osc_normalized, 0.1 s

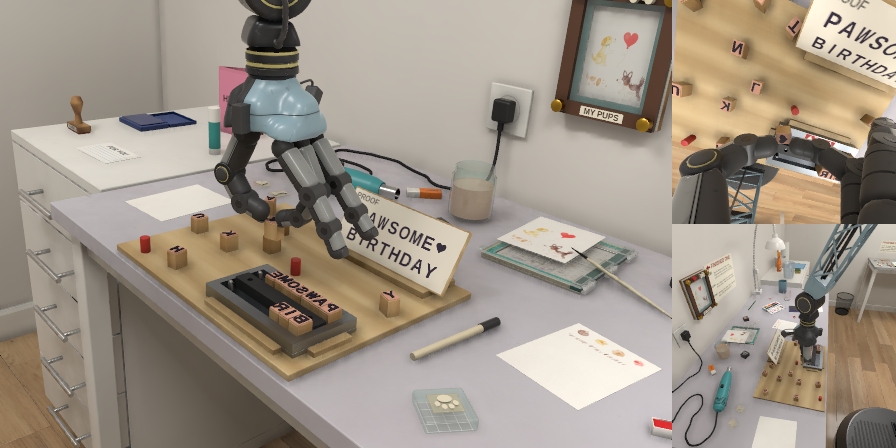R 566 -122 86, 1 -3 -100, 24 -97 3, 12, tips 0 -19 158, 30 115 165, 0 16 160, -30 111 167. Base. Camera 75 -712 399, 66 65 -38, 72 -70 5

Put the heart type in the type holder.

[-0.018, -0.014, 0.001, 0.006, 0.004, -0.293, 1.00, 0.000, 0.000, 0.000, 0.000, 0.000, 0.000, 0.000, 0.000, 0.000, 0.000, 0.000, 0.000, 0.000, 0.000, 0.000]
